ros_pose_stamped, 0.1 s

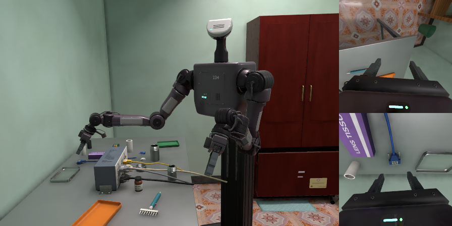R 586 -621 82, 41 -29 -86, 57 82 0, 65. L 494 278 195, 56 7 -83, 62 63 47, 81. Base. Camera 1142 810 566, -65 -73 -19, -74 67 -3
right_pose: {position: {x: 0.5857, y: -0.6213, z: 0.0825}, orientation: {x: 0.291, y: 0.921, z: -0.078, w: 0.248}}
right_gripper: {position: 0.0648}
left_pose: {position: {x: 0.4941, y: 0.2784, z: 0.1950}, orientation: {x: 0.404, y: 0.866, z: 0.156, w: 0.250}}
left_gripper: {position: 0.0810}
base: {forward: 0.0000, left: 0.0000, turn_left: 0.000}

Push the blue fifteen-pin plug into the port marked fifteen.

right_pose: {position: {x: 0.5872, y: -0.6216, z: 0.0607}, orientation: {x: 0.287, y: 0.922, z: -0.077, w: 0.248}}
left_pose: {position: {x: 0.4942, y: 0.2784, z: 0.1949}, orientation: {x: 0.404, y: 0.866, z: 0.155, w: 0.250}}
base: {forward: 0.0001, left: -0.0001, turn_left: 0.000}
